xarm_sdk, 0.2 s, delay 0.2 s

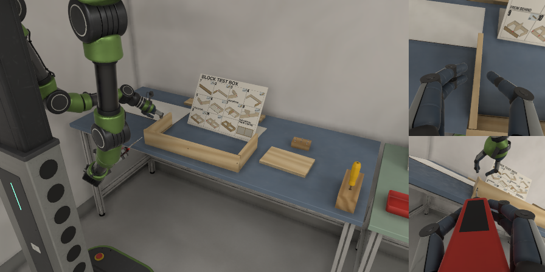R 358 75 48, 100 1 0, 1 -87 50, 35, tips 0 -26 145, 12 25 146, -12 26 146. L 650 78 122, 67 5 -74, 5 -100 -2, 34, tips 0 26 145, 12 -25 147, -12 -25 147. Base. Camera -574 -933 905, 75 44 -50, 50 -86 -1
right.set_servo_cartesian([358.4, 75.0, 48.2, 90.3, -60.2, 90.4])
right.set_gripper_position(235)
right.move_thumb(0.0, -26.4, 144.7)
right.move_index(11.5, 25.5, 145.5)
right.move_middle(-11.5, 25.6, 145.8)
left.set_servo_cartesian([649.8, 77.6, 122.1, -178.3, -42.1, 1.9])
left.set_gripper_position(230)
left.move_thumb(0.0, 26.3, 145.1)
left.move_index(11.5, -25.0, 146.6)
left.move_middle(-11.5, -24.9, 146.5)
base.move(0.0, 0.0, 0.0)

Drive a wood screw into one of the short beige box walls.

right.set_servo_cartesian([364.0, 73.4, 49.6, 92.3, -59.9, 88.7])
right.set_gripper_position(137)
right.move_thumb(0.0, 12.2, 126.3)
right.move_index(11.5, -8.8, 129.1)
right.move_middle(-11.5, -8.8, 130.0)
left.set_servo_cartesian([685.2, 76.6, 73.7, -177.9, -41.7, 2.1])
left.set_gripper_position(229)
left.move_thumb(0.0, 25.6, 145.2)
left.move_index(11.5, -24.3, 146.9)
left.move_middle(-11.5, -25.3, 146.7)
base.move(-0.1, 0.1, 0.0)
